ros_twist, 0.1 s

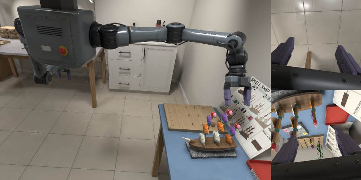R -38 -899 1022, -49 -17 -85, 32 -95 0, 84. L 415 369 710, 0 0 -100, 0 100 0, 94. Base. Camera -758 -571 1430, 84 18 -51, 25 -97 6

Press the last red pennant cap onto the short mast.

right_twist: {linear: {x: 0.086, y: 0.023, z: 0.143}, angular: {x: -0.10, y: 0.22, z: 0.00}}
right_gripper: {position: 0.094}
left_twist: {linear: {x: 0.000, y: 0.000, z: 0.000}, angular: {x: 0.00, y: 0.00, z: 0.00}}
left_gripper: {position: 0.094}
cmd_vel: {linear: {x: 0.000, y: 0.000}, angular: {z: 0.00}}
